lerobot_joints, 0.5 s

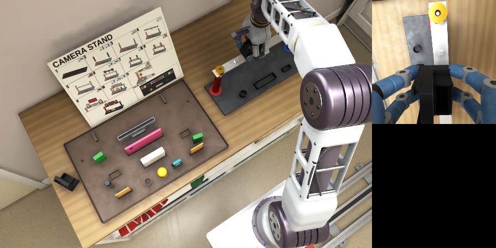R joints 23 23 93 1 64 -19, 790 -220 236, 0 1 -100, 100 -8 0, 38, tips 18 -27 146, 18 27 146, -18 27 146, -18 -27 146. Torso joints 420. Camera 418 272 1097, 29 -19 -94, -54 -84 0
{"j1.pos": 23.5, "j2.pos": 22.8, "j3.pos": 93.0, "j4.pos": 0.6, "j5.pos": 64.2, "j6.pos": -19.3, "grip.pos": 30, "thumb_x.pos": 18.2, "thumb_y.pos": -26.5, "thumb_z.pos": 145.9, "index_x.pos": 18.4, "index_y.pos": 27.3, "index_z.pos": 145.9, "middle_x.pos": -18.4, "middle_y.pos": 27.0, "middle_z.pos": 146.0, "ring_x.pos": -18.4, "ring_y.pos": -26.8, "ring_z.pos": 145.8, "t1.pos": 420.0}

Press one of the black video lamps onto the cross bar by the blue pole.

{"j1.pos": 35.8, "j2.pos": 34.8, "j3.pos": 74.3, "j4.pos": 0.1, "j5.pos": 70.8, "j6.pos": -34.6, "grip.pos": 18, "thumb_x.pos": 18.2, "thumb_y.pos": -7.0, "thumb_z.pos": 139.0, "index_x.pos": 18.4, "index_y.pos": -0.3, "index_z.pos": 135.9, "middle_x.pos": -18.4, "middle_y.pos": -1.5, "middle_z.pos": 135.0, "ring_x.pos": -18.4, "ring_y.pos": 1.8, "ring_z.pos": 134.8, "t1.pos": 420.0}
